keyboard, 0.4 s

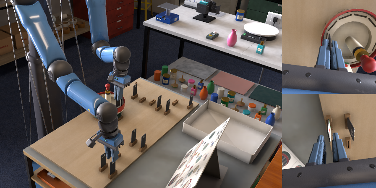R -60 946 1005, 9 99 5, -80 4 60, 18. L -60 918 1393, -6 100 -8, -80 0 60, 6. Base. Camera 1066, 3 54 84, 100 -6 0

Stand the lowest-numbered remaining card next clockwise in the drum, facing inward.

L> d4 f1 s3 x6
